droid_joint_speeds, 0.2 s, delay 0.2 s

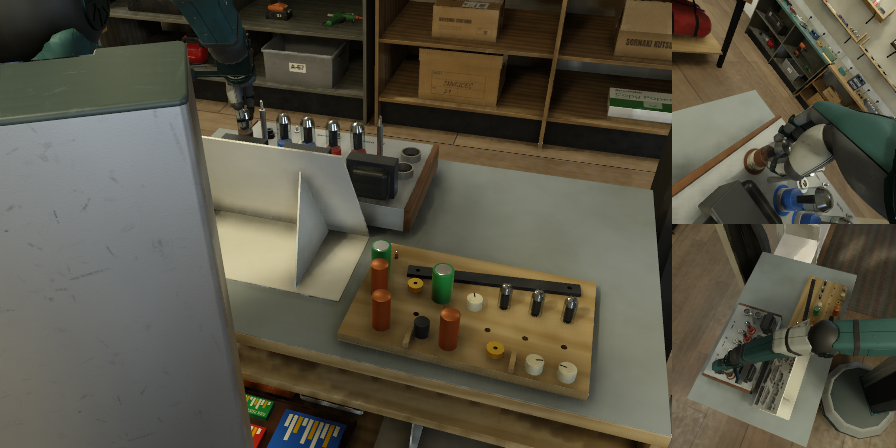R joints 15 93 40 10 0, 775 -175 143, 0 0 -100, 97 -25 0, 24, tips 15 27 124, 25 65 126, 6 66 125. Torso joints 935. Base. Camera -492 -138 767, 80 -14 -59, -20 -98 -3

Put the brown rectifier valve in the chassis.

[0.00, 0.07, -0.11, 0.04, 0.00, 0.91, 0.000, 0.000, 0.000, 0.000, 0.000, 0.000, 0.000, 0.000, 0.000, -0.001, 0.000, 0.000, 0.00]
